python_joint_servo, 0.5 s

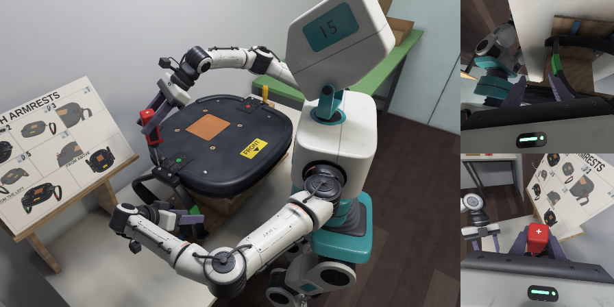R joints 111 3 -78 68 84 -65 27, 594 157 486, 55 53 -65, 70 -72 0, 42. L joints 87 61 -89 78 137 -97 103, 420 263 242, -36 -66 -66, 93 -22 -28, 60. Torso joints 330. Base. Camera 86 816 1057, 25 -71 -66, -95 -31 -3
right.servo_j([1.938, 0.046, -1.358, 1.179, 1.467, -1.131, 0.465])
right.gripper.move(0.042)
left.servo_j([1.511, 1.061, -1.550, 1.355, 2.386, -1.695, 1.791])
left.gripper.move(0.060)
torso.move(0.330)
base.move(0.000, 0.000, 0.000)

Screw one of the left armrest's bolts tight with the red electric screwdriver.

right.servo_j([1.917, 0.056, -1.371, 1.215, 1.441, -1.114, 0.491])
right.gripper.move(0.032)
left.servo_j([1.511, 1.061, -1.550, 1.356, 2.386, -1.695, 1.792])
